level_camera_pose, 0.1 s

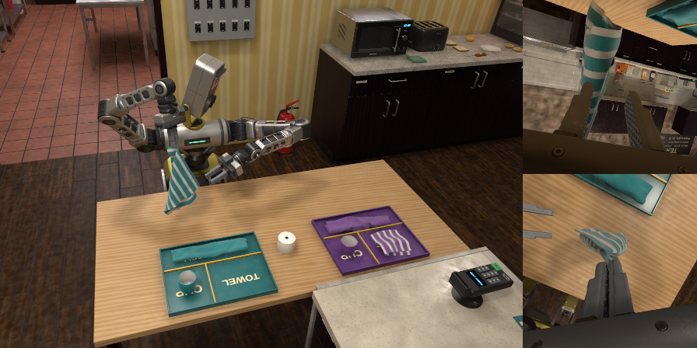R -286 801 1282, 13 96 -24, -56 -13 -82, 2. L -162 977 1317, -78 30 -55, 57 0 -82, 34. Base. Camera 1178, 2 58 81, 100 -4 0
R428700570513596476444487418002 L460744579422530445557500418034 B500500500

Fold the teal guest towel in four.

R428700570513596475444487418003 L459745579422531446557500418034
